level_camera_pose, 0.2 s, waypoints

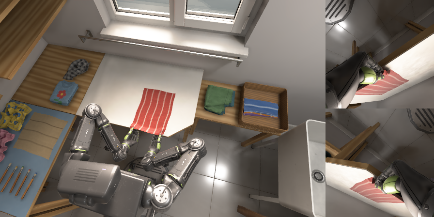R -90 1067 248, 24 2 97, -1 100 -2, 0, tips 14 41 125, 19 49 125, 5 48 126, -13 47 122, -27 49 109. L -283 1063 300, 25 4 97, 1 -100 4, 0, tips 13 -42 125, 20 -51 126, 4 -49 125, -12 -47 122, -28 -49 110. Base. Camera 1887, -6 92 39, 100 7 0
R477767312524502597499600498000t500500500i500500500m500500500r500500500l500500500 L429766325525504597501400504000t500500500i500500500m500500500r500500500l500500500 B500500500

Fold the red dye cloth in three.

R478767313t504527488i501484494m499492496 L429766326t505471487i500517492m501507496l500499500
